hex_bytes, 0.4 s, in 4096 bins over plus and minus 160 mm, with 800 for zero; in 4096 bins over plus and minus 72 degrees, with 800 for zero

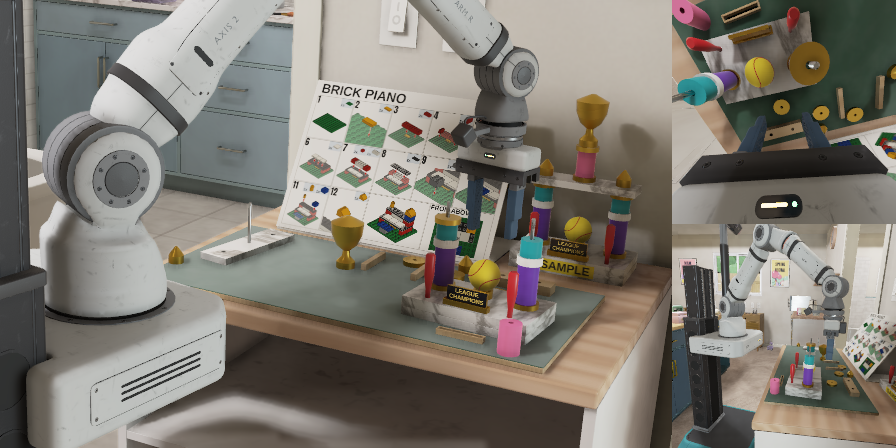R 247 447 1544, 0 100 1, -78 0 63, 51. Base. Camera 568, 1 28 96, 100 -5 0

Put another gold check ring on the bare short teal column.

75D7AFA4F7F680469289A800800800
